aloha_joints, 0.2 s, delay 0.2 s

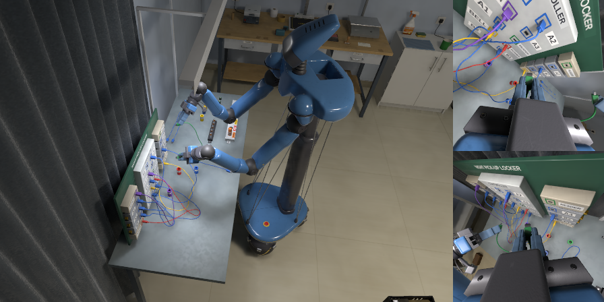R joints -11 45 105 16 -106 12, 677 -36 422, 59 39 -71, 27 -92 -29, 15. L joints 6 34 99 36 -92 20, 697 152 326, 58 -53 -62, -3 -78 63, 15. Torso joints 691. Base. Camera 765 1454 1686, -17 -68 -71, -98 20 5
[0.110, 0.590, 1.735, 0.627, -1.613, 0.355, 0.16, -0.196, 0.787, 1.826, 0.286, -1.856, 0.217, 0.16, 0.691, 0.000, 0.000, 0.000]

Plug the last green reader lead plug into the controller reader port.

[-0.055, 0.640, 1.475, 0.313, -1.387, -0.087, 0.00, -0.385, 0.836, 1.575, -0.348, -1.718, 0.452, 0.00, 0.691, 0.000, 0.000, 0.000]
